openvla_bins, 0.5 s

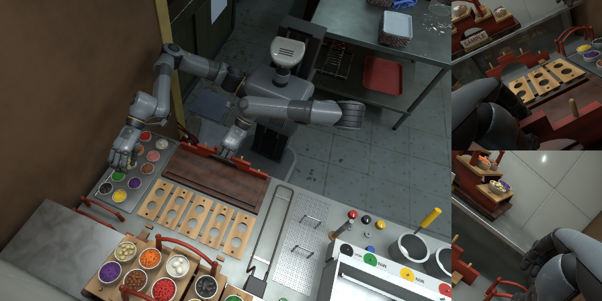R -337 54 974, -18 82 54, -35 46 -82, 32, tips 16 22 124, 26 71 125, 6 71 124, -15 71 121. L -16 4 1158, -32 55 77, 37 -67 64, 7, tips 17 -32 124, 24 -55 125, 6 -55 125, -13 -56 121. Base. Camera 1869, 3 -55 -84

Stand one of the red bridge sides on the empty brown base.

128 128 128 128 128 128 85 128 128 128 128 128 128 128 128 128 128 128 128 126 128 131 126 130 127 13 127 144 133 129 119 131 128 122 130 128 127 128 128 128 128
